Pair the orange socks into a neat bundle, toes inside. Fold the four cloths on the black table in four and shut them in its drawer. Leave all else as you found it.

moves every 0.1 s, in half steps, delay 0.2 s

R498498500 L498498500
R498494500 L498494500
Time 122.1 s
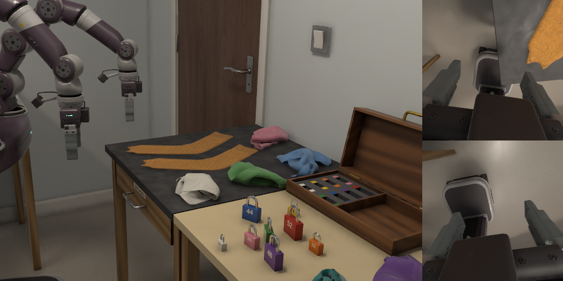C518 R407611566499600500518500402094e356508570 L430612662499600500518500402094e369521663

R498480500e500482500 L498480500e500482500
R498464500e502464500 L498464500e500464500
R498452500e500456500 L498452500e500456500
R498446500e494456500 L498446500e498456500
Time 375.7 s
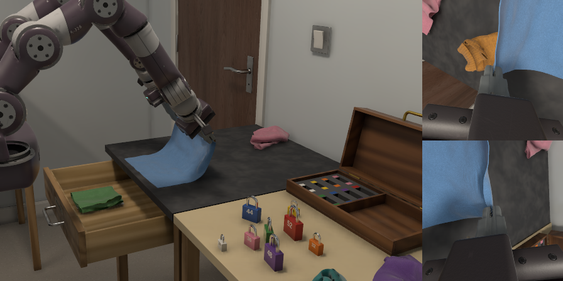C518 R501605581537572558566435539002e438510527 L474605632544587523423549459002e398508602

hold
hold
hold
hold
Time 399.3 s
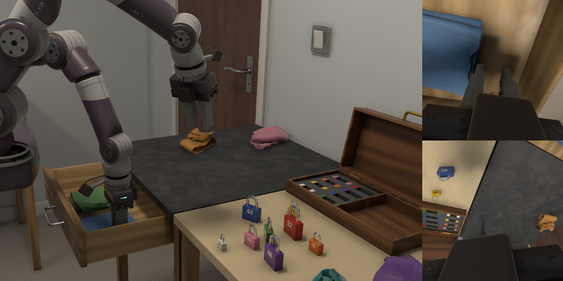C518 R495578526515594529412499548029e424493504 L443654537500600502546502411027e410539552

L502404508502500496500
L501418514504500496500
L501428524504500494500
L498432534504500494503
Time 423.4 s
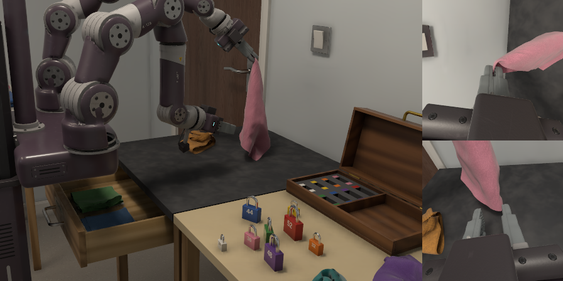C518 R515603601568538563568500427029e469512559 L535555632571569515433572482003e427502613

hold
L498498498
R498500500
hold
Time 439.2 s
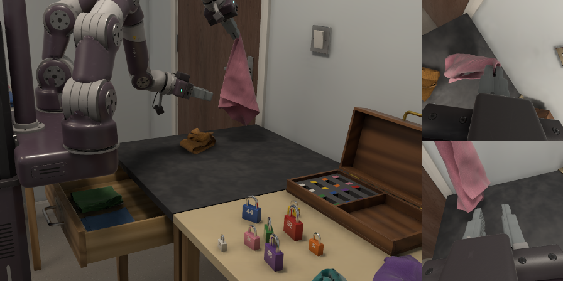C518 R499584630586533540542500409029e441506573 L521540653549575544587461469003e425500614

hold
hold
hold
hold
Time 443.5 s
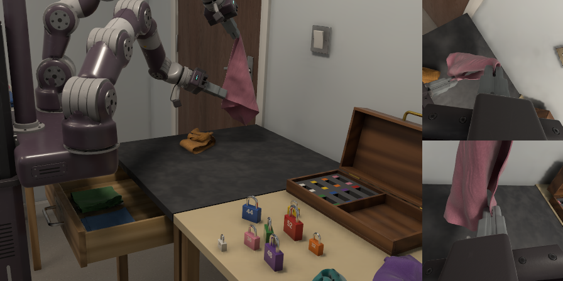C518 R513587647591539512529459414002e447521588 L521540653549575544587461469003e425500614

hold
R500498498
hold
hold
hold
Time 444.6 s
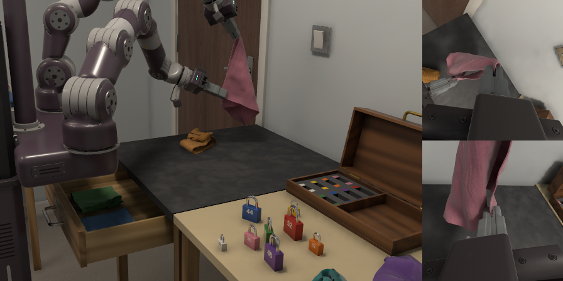C518 R513587647591539513530459414002e447521589 L521540653549575544587462468003e425500614

R502484468502476500500 L492492496514522509500
R500484470502476500500 L492496498513522511500
R500484472500476500500 L490496497511520511500
R500484470500476500500 L488496497511520511500
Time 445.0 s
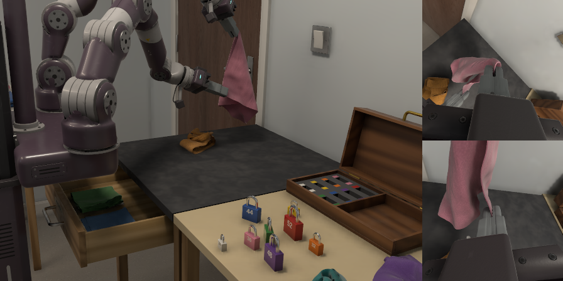C518 R514583640587538532547460421002e448510578 L520538653551575542582473449003e422499614

R498482470502476500500 L486496495511522511500
R498482470502476500500 L486496493512522509500
R498482470502476500500 L486496495514520509500
R496482470502476500500 L486498495513520511500
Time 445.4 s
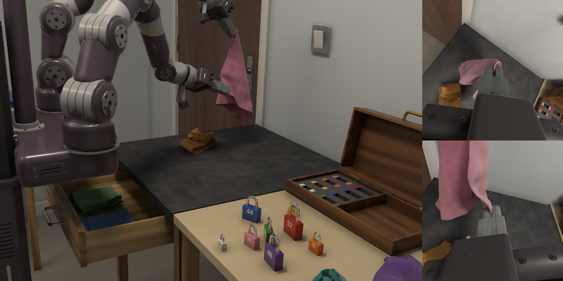C518 R513580634579538547560461431002e450503568 L517538653552575540574484434003e419497614

R496482472500476500500 L486498495511522511500
R496482472500476500500 L484498495511522511500
R494480472502474500500 L482498495511522511500
R494480468502476500500 L480500493513524511500
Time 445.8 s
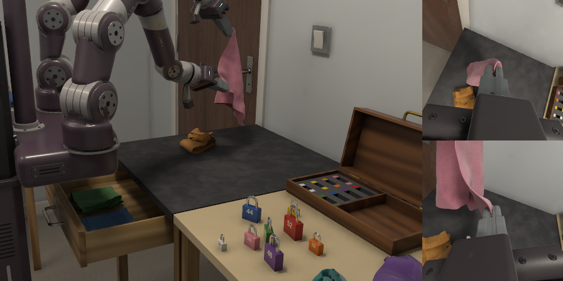C518 R513577628571538560571461441002e451499560 L515538652553575539564495423003e417496614

R494480464500478500500 L480500493515526513500
R492482463492484498500 L478500491515526513500
R492480465486492495500 L477504489515528513500
R490478465484498495500 L473506486515528515500
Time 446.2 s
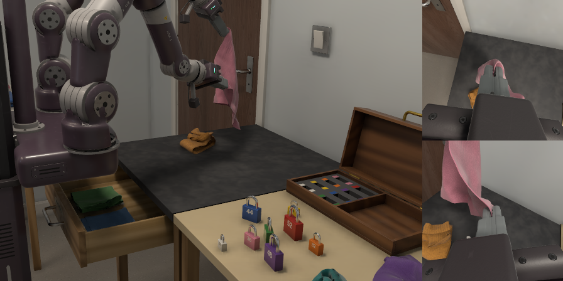C518 R511573620559539571580460455002e451494548 L511538651554576537546510412003e412494613

R490478463482498495500 L471506484515528515500
R490478461482496495500 L471508484515528515500
R490478463484496495500 L471508482513528513500
R490478465484498495500 L471508482513528515500
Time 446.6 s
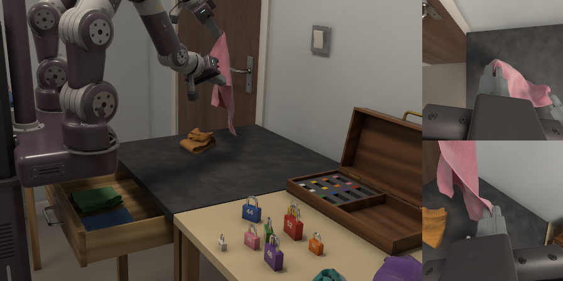C518 R509569613559544568579453461002e447491542 L506540648553577534527523406003e408493612

R490478467484498495500 L469508482515528515500
R492480469482496495500 L471508482515528515500
R492482471482494495500 L473508484515528513500
R494482474480494497500e479486477 L475508485513526513500
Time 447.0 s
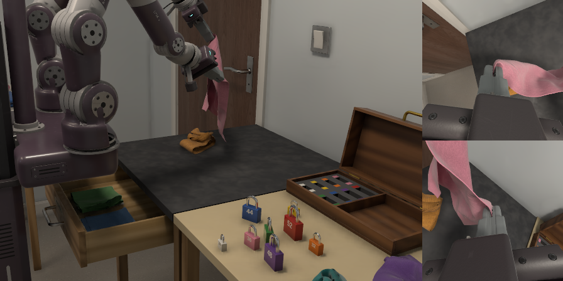C518 R507564605559551563578445471002e439487532 L499542644552579531500537407003e401492610

R493482476478494499500 L475508483513526513500
R493482478478492501500 L475508483513526511500
R491484477478492501500 L475510485513526511500
R493484478478492499500 L477508483513526513500
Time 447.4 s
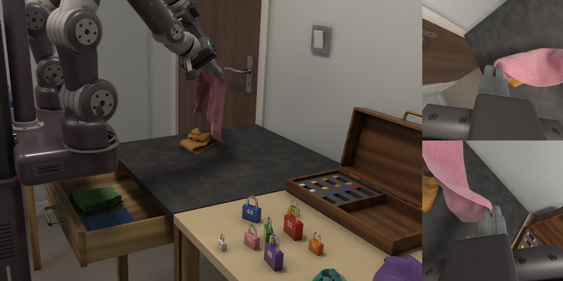C518 R506561600557559558579441482002e435485528 L494544641551580530480545413003e397490609

R495484478478490501500 L477510483513526513500
R495482478478490501500 L477510483511526511500
R493484478478488503500 L477510483511528511500
R493486480478488503500 L479510483513526513500
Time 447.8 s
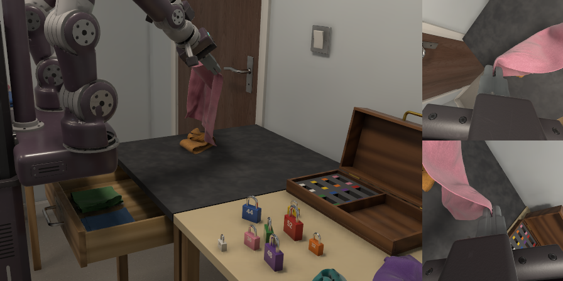C518 R504557594552569550580440500002e430484523 L488547637550582527457551425003e392489608

R495484482480488503500 L479512481513526513500
R495486482480488503500 L477512481513526511500
R495486484480488503500 L477512483513526511500
R495486486480488503500 L479512481513526513500
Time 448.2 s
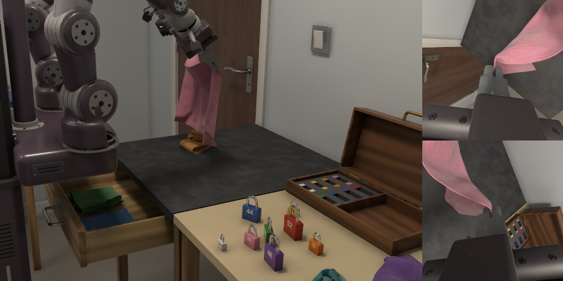C518 R503554590546578543581443517002e429483522 L484549633549583526439554442003e388487607

R495486488482488505500 L481510481511524511500
R496492492490492503500 L489506489506514506500
L496502498502506502500
L498500500
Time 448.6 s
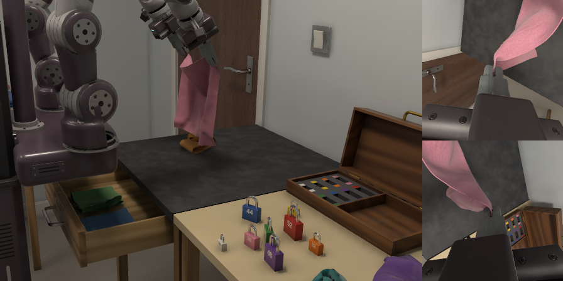C518 R502551588540584537580448530002e429483522 L480551630547585525427553457003e386486607

hold
hold
hold
R500500502 L500498500
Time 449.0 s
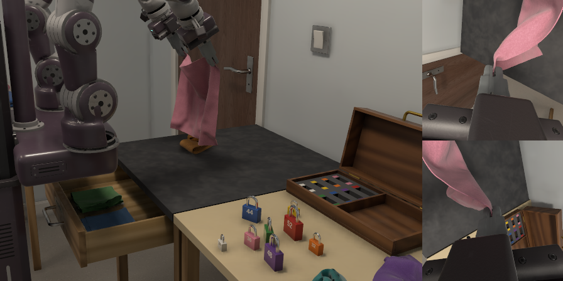C518 R502552587540584537580448530002e429483522 L480552630547585525427553458003e385486607

L502498500
hold
hold
hold
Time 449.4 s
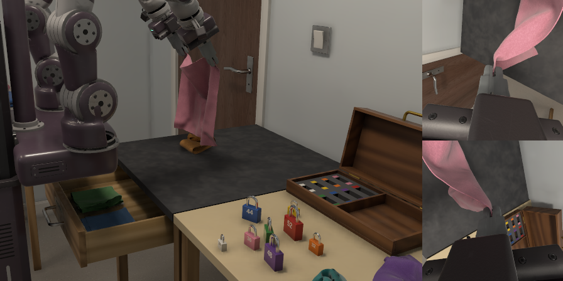C518 R502552588540584537580448530002e430483523 L480551630547585525427553458003e386486607

hold
R498498500498500500500
hold
hold
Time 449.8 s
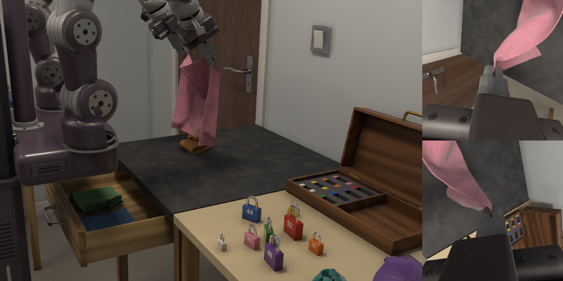C518 R502552588540584537580448530002e430483523 L480551630547585525427553458003e386486607

hold
hold
hold
hold
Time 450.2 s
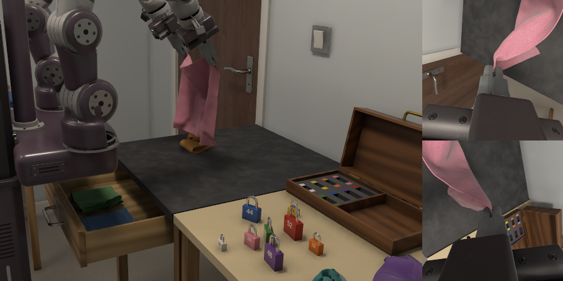C518 R502552588540584536580448530002e430483523 L480551630547585525427553458003e386486607

hold
hold
hold
hold
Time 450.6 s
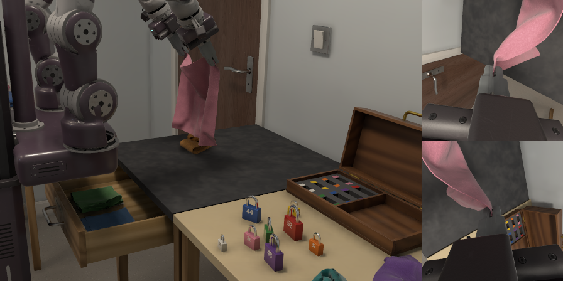C518 R502552588540584536580448530002e430483523 L480551630547585525427553458003e386486607

hold
hold
hold
hold
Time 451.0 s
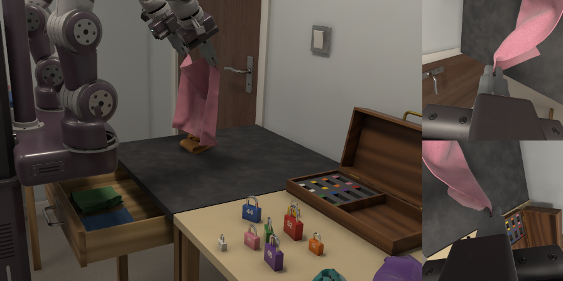C518 R502552588540584536580448530002e430483523 L480551630547585525427553458003e386486607

hold
hold
hold
hold
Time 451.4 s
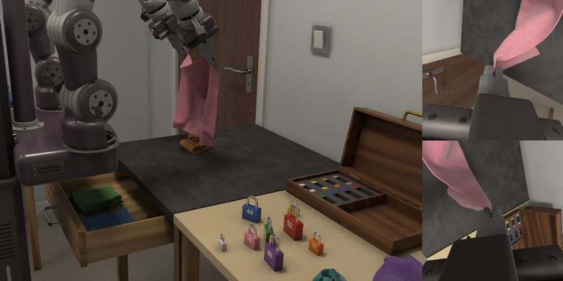C518 R502552588540584536580448530002e430483523 L480551630547585525427553458003e386486607

hold
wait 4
B497500500
B486500500
L496498498 B472501499
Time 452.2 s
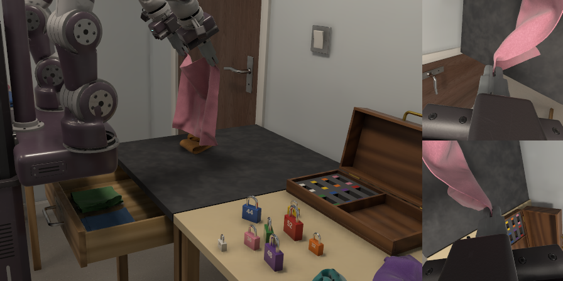C518 R502552588540584536580448530002e430483523 L480551630547585525427553458003e386486607

B459501498
B449501498
B442501498
B441501498
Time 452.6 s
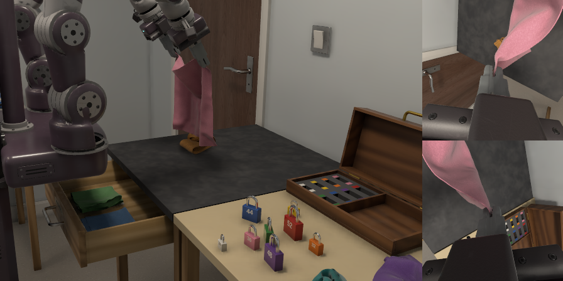C518 R490552581540584536580449530002e414483514 L468552623547585524426553458003e370486599

B444501498
B449501498
B459501499
B472500499
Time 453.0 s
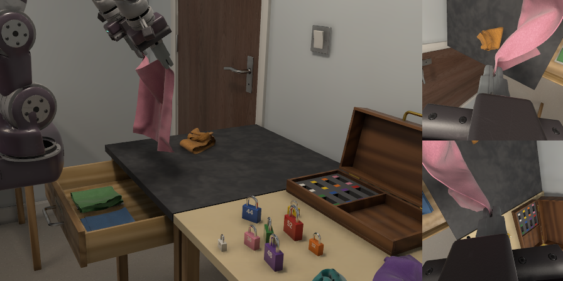C518 R467551569541584536580448530002e392483504 L445551611547585524426553458003e349486588

B486500499
hold
hold
hold
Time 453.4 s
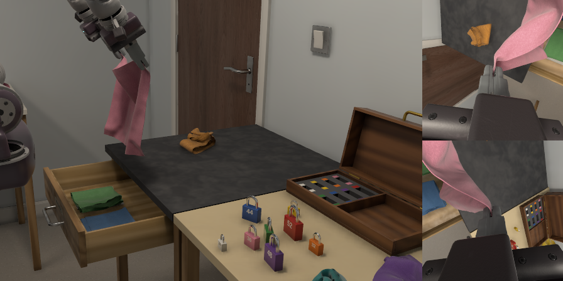C518 R457551564541584536580448529002e385483500 L436551606548584524426553459003e343486585

hold
hold
hold
hold
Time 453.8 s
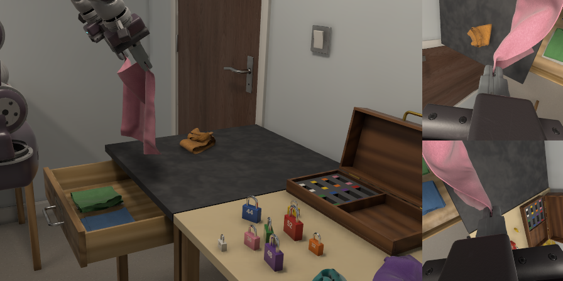C518 R458552564541584536580449529002e385483500 L437552607547585524426553458003e342486585

hold
hold
hold
hold
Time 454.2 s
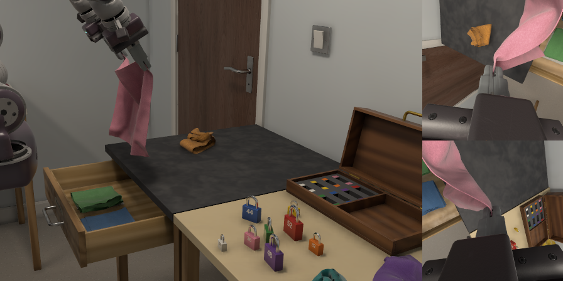C518 R458552564541584536580448529002e385483500 L437552606547585524426553458003e342486585

hold
hold
hold
hold
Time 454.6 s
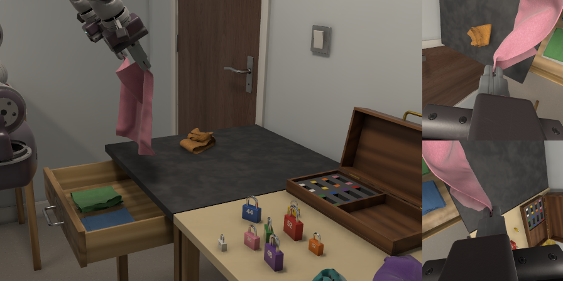C518 R458552564541584536580448529002e385483500 L437551606547585524426553458003e342486585

hold
hold
hold
hold
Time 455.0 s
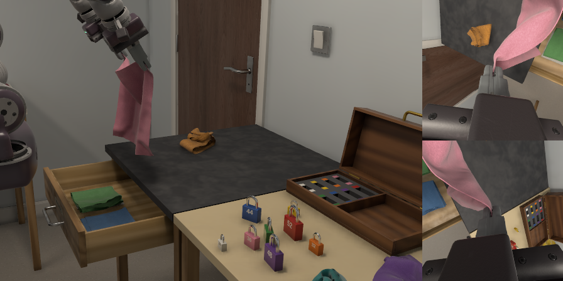C518 R458552564541584536580448529002e385483500 L437551606547585524426553458003e342486585

hold
hold
hold
hold
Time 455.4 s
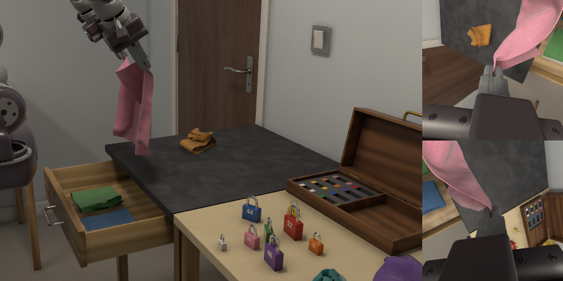C518 R458552564541584536580448529002e385483500 L437551606547585524426553458003e342486585

hold
hold
R494510490494498498500 L488510503500500502500
R491520482488498495500 L476520505
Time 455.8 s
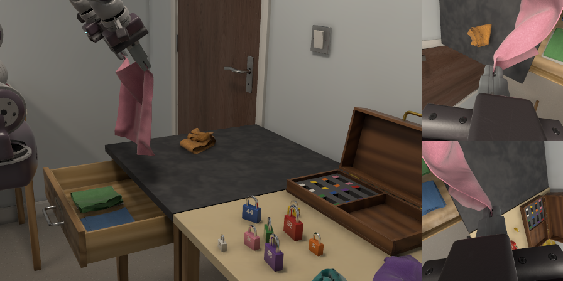C518 R458552564541584536580448529002e385483500 L437551606547585524426553458003e342486585

R489524479486498495500 L472526505500502502500
R489528479486498495500 L472530505500502504500
R491532482484496495500 L476532503500502506500
R491536484486496497500e504502502 L482534501e504492500
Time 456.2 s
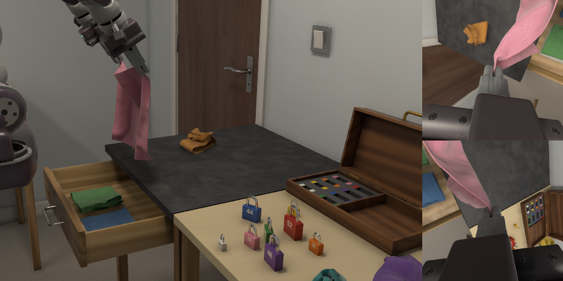C518 R457555561542585531579449534002e385483499 L433555607547585524425552459003e340486585

R489538487490498500500e508496506 L484538499500500504500e508492500
R488540489e510494508 L484540497500500504500
R488544489498500502500e506498504 L484544495e514494503
R488548491e504506504 L486548493498500502500e520494503
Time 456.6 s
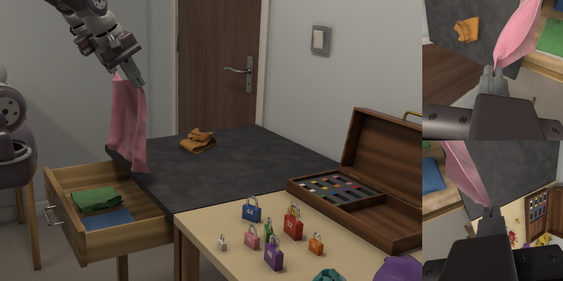C518 R455563558544587523577450540002e385483500 L428563608544587523423550460003e340485585

R488550493498500504500 L488550491498500504500e526498503
R490550496 L492548494e528500505
R494532498 L496532496
R496510498
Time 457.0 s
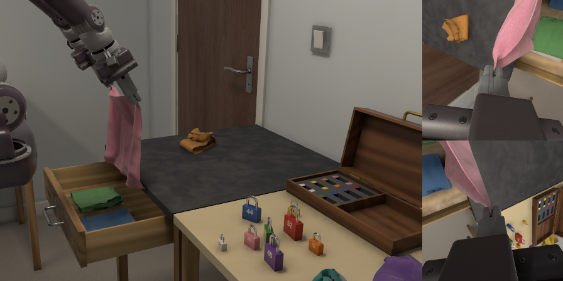C518 R452574556542588522578452541002e388484503 L426574607542588522422548459003e344484585

hold
hold
hold
hold
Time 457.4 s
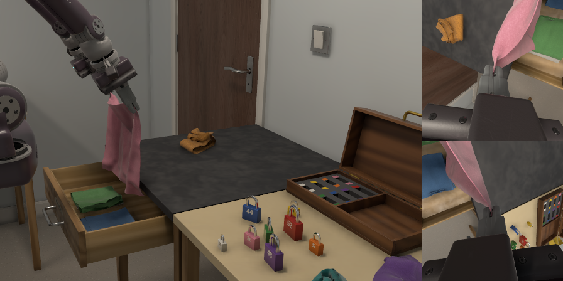C518 R452578556542588522578453541002e389484504 L425578606542588522422547459003e347484585

hold
hold
hold
R520514509 L517514513
R541528518502500498500 L535528526500500498500
